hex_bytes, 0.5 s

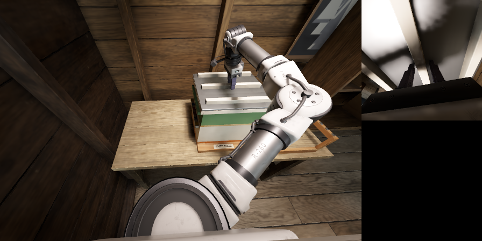R 269 359 564, 25 97 2, -6 0 100, 38. Base. Camera 733, 0 76 66, 100 0 0

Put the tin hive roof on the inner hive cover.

7AE7AB5F1800800800A81800800800
